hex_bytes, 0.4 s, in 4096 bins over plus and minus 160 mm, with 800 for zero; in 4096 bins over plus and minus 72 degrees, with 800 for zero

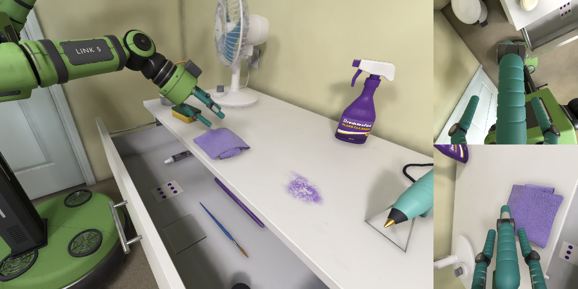R 0 221 510, 74 67 11, -18 35 -92, 44. L -350 -46 890, 0 100 0, 56 0 -83, 102. Camera 515, 1 52 85, 100 -3 0

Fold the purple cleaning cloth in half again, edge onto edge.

6D275E8BF7967CC9AC9088007FF800800800800000
